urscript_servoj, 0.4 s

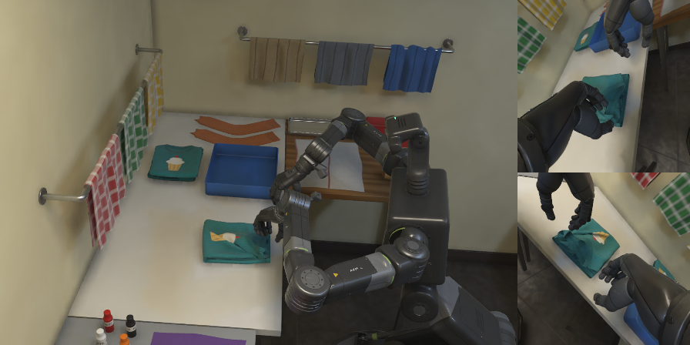R joints 107 47 -85 125 72 -72 54, 455 -95 108, 0 0 -100, 88 48 0, 31, tips 15 24 124, 21 69 126, 4 70 125, -13 70 122, -28 72 109. L joints 105 46 -83 121 76 -68 40, 459 81 108, 0 0 -100, -77 64 0, 30, tips 15 -24 124, 21 -69 125, 4 -69 125, -12 -70 122, -27 -72 110. Torso joints 183. Base. Camera 216 1430 1246, 18 -82 -55, -97 -25 4
servoj([1.8698, 0.8206, -1.4768, 2.1829, 1.2531, -1.2653, 0.9347]) # right
rq_move(174) # right
set_thumb([0.015, 0.024, 0.124]) # right
set_index([0.021, 0.069, 0.126]) # right
set_middle([0.004, 0.070, 0.125]) # right
set_ring([-0.013, 0.070, 0.122]) # right
set_little([-0.028, 0.072, 0.109]) # right
servoj([1.8372, 0.8025, -1.4495, 2.1200, 1.3339, -1.1889, 0.6958]) # left
rq_move(176) # left
set_thumb([0.015, -0.024, 0.124]) # left
set_index([0.021, -0.069, 0.125]) # left
set_middle([0.004, -0.069, 0.125]) # left
set_ring([-0.012, -0.070, 0.122]) # left
set_little([-0.027, -0.072, 0.110]) # left
set_torso([0.183])
set_base([0.000, 0.000, 0.0000])

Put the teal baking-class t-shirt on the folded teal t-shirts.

servoj([1.8689, 0.8196, -1.4771, 2.1807, 1.2533, -1.2646, 0.9333]) # right
set_thumb([0.015, 0.023, 0.125]) # right
set_middle([0.004, 0.070, 0.126]) # right
set_ring([-0.012, 0.069, 0.122]) # right
servoj([1.8366, 0.8021, -1.4500, 2.1179, 1.3341, -1.1882, 0.6940]) # left
rq_move(175) # left
set_middle([0.004, -0.070, 0.125]) # left
set_ring([-0.012, -0.069, 0.121]) # left
set_base([0.021, 0.077, -0.2282])
